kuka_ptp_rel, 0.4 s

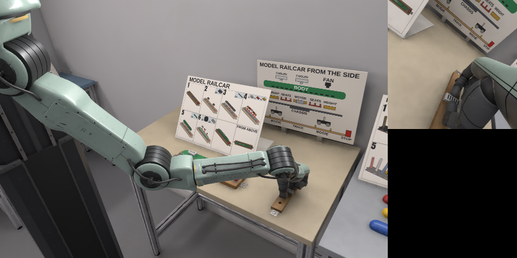R joints -42 33 61 32 -70 -56, 499 525 12, 0 4 -100, -5 100 4, 3, tips 22 39 128, 25 69 130, 8 52 85, -14 49 75. Torso joints 706. Base. Camera 807 -178 723, -62 60 -51, 74 67 -12

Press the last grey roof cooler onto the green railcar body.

PTP_REL {A1 -0.01, A2 0.00, A3 1.96, A4 -0.36, A5 -1.67, A6 1.09}
GRIP(0.0)
SET_middle({middle_x 0.0, middle_y -0.4, middle_z -5.5})
SET_ring({ring_x 0.0, ring_y 1.0, ring_z -3.7})
